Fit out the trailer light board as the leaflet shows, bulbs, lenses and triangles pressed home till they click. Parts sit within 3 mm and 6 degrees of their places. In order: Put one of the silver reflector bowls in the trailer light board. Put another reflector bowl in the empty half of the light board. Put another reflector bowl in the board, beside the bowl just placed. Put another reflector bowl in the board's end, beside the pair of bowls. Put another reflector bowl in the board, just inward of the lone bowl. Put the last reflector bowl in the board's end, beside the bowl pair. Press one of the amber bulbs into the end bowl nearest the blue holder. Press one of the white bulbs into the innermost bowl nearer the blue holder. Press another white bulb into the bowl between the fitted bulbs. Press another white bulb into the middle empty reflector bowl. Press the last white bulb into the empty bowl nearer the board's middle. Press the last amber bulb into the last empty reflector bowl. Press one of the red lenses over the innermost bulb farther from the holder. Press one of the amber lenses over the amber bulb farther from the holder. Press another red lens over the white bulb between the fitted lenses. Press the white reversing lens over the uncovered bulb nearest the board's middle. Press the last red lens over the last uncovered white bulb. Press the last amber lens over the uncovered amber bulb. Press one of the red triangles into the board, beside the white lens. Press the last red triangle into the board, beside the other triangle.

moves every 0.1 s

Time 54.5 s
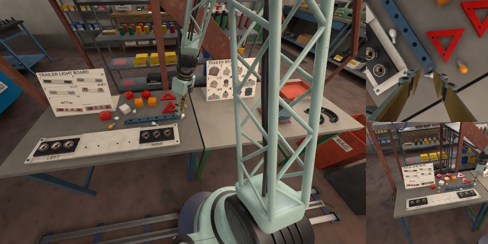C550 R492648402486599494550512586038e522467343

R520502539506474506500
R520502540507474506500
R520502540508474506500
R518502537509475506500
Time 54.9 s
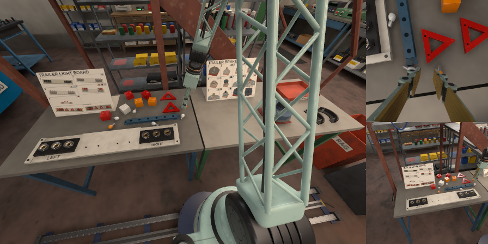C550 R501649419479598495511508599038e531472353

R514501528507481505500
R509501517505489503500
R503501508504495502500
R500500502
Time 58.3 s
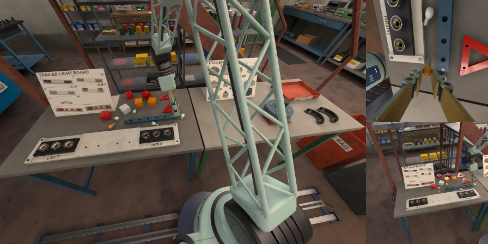C550 R486645392526592470504530595024e498477348

R483493468500494475500
R483493469502494475500
R483494471505493476500
R484494472508492476500
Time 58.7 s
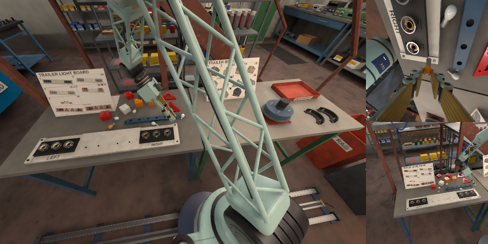C550 R478642378558579478505524597024e476483340

R485494473509491477500
R485496473509490477500
R485500473510489477500
R485505473512488476500
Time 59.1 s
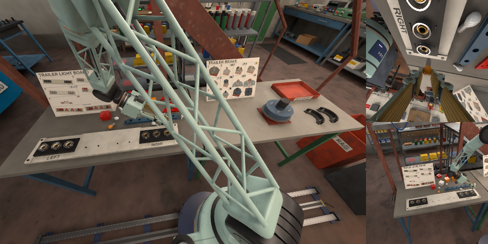C550 R472640367582558499495509600024e452491329

R487511477510489480500
R492517487505493487500
R498516495501498495500
R501509499
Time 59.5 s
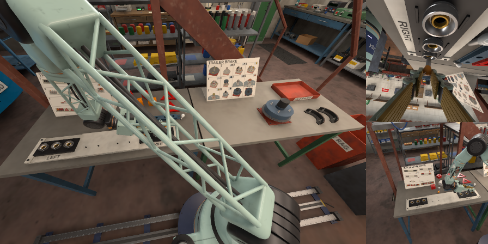C550 R468646361591539514485501599024e434506323

hold
hold
hold
R500501501
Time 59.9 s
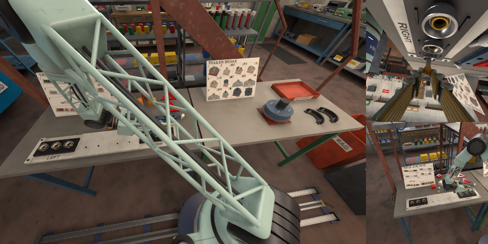C550 R468646361591540513486501599024e434505323

R500502501500500499500
R500503501
R500504501
R500504501
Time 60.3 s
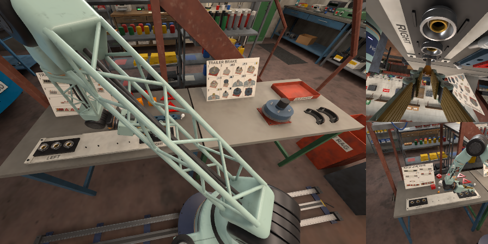C550 R468647361591539513486501599024e434507324

R500505500
R500505500
R500505500
R500505500
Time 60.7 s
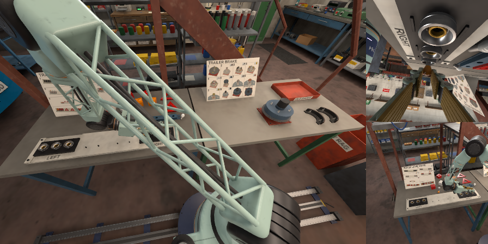C550 R469650361591539513486501599024e433509325

R500505500
R500505500
R500505500
R500506500
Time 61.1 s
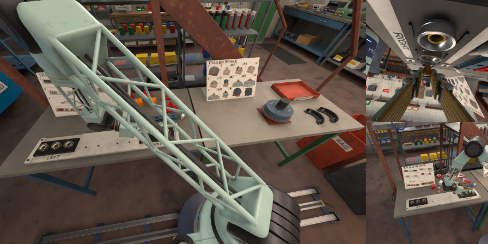C550 R469652361591539513486501599024e432510325

R500506500
R500505500
R500507500
R500509500
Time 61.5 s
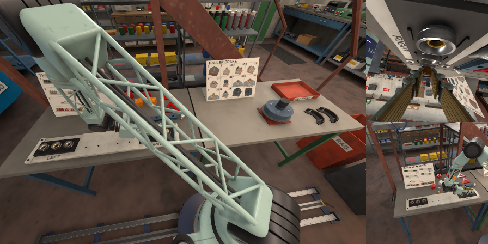C550 R468653361592538513486501599024e430512326

R500510500
R499500500500500502500
hold
hold
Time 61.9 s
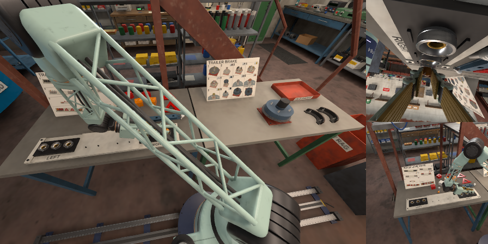C550 R469653361591539513486501599024e431512325

hold
R499499500
hold
R499498500500500500500
R499497500
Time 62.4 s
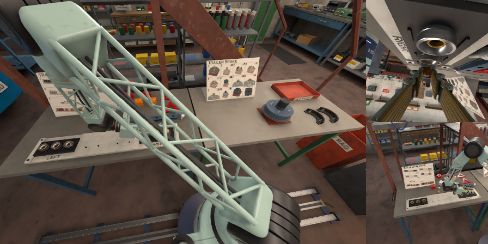C550 R469653361591539513486501599024e431511325

hold
hold
R500500500500500500500
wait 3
R500500500500500500511
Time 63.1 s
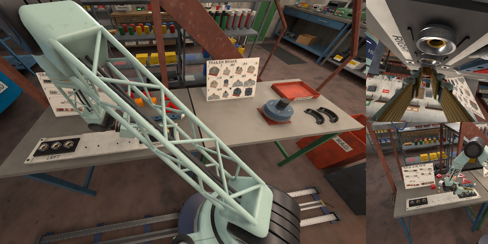C550 R469653361591540513486501599024e431511325

hold
hold
hold
R500496500
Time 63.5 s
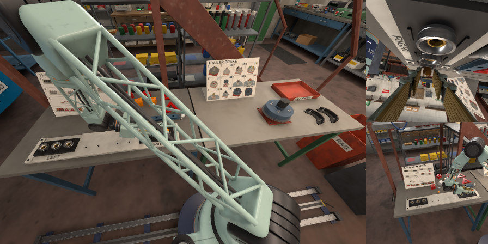C550 R469653361591540513486501599035e431511325

R499487500
R500477502498501502500
R504471507493502507500
R509474513486504512500
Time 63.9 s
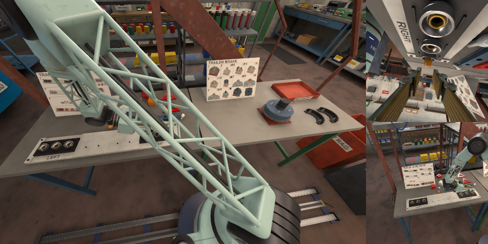C550 R469645362589544510486505599035e439502324

R513487518478505515500
R515501522473504518496
R516506524473501521500
R516504524474499523500
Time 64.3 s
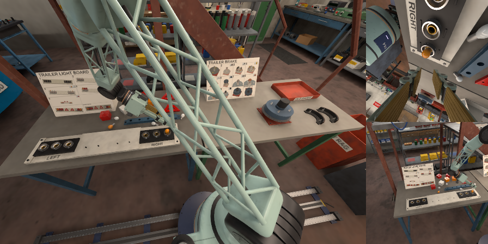C550 R474642370578562489487533594035e460490336

R516504524477497525500
R516505525480496526500
R517504524483494527500
R516505526487492528500
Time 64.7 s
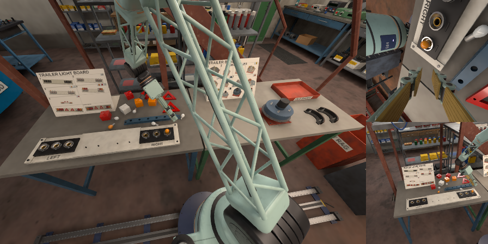C550 R482644381550580467462554575031e482485348

R517504525491491529500
R517504525494490528500
R517505525497489527500
R516504525499488527500
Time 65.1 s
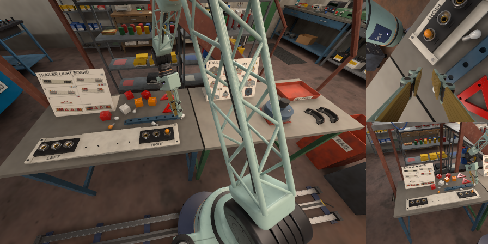C550 R489646392520590462432541561031e503480354

R517504525502487526500
R517505526505487525500
R515504523506488522500
R512503518505490517500
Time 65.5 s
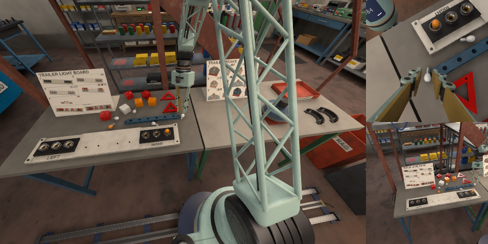C550 R496648403494594466412510546031e520478358

R507502511504494511500
R503501505502497505500
R501500501
hold
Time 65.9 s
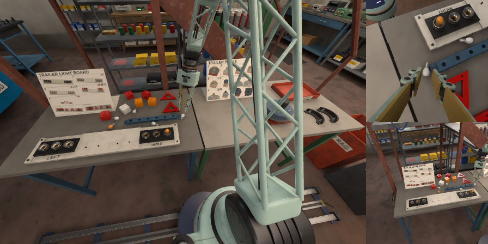C550 R498648406486594468408500540031e525478359

hold
hold
R500506500
R501512500
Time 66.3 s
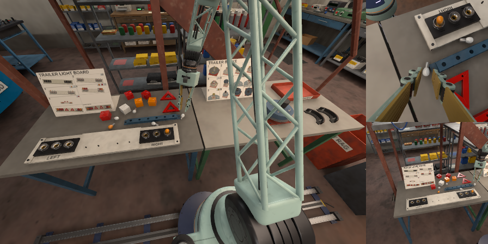C550 R498649406486594468408500540031e525479359

R501522500
R501527499
R500524500501500500500
R500516500
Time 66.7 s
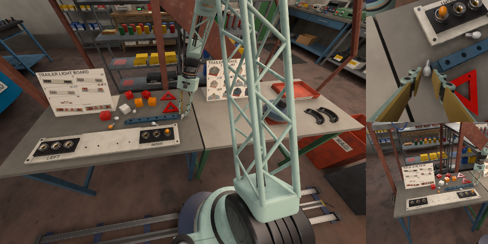C550 R498658406486594468408500540031e524484365

R500508500
R500505500501501500484
R500502500
hold
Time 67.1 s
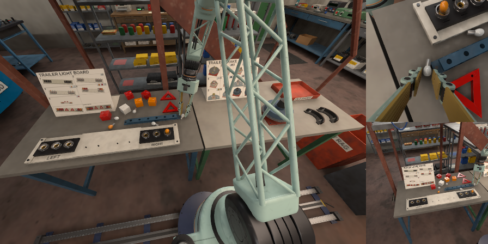C550 R498662406486594469409500541029e524485366

hold
R500500500
hold
hold
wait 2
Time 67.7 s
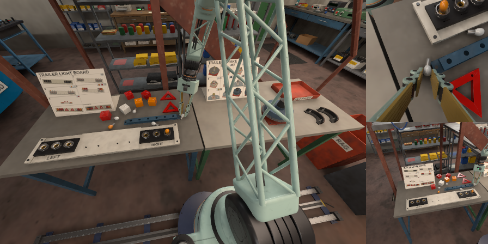C550 R498662406486594469409500541024e524485366

R500492500
R499482499500500499500
R495466495499501496500
R488459490497504493500
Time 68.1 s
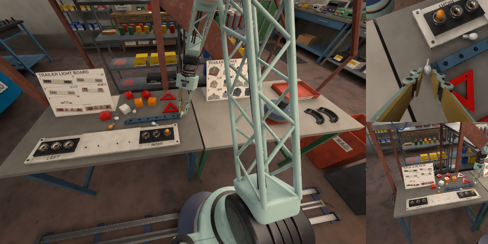C550 R497652405488594469410503543024e523480361

R478467482495507486500
R469484476493510480500
R464495472493511477500
R464496471496510475500
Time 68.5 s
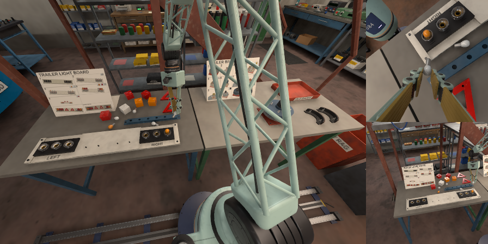C550 R484644395510592463422530555024e508477353

R465496471499510475500
R465496472502510475500
R466496472505510475500
R466496473508509474500
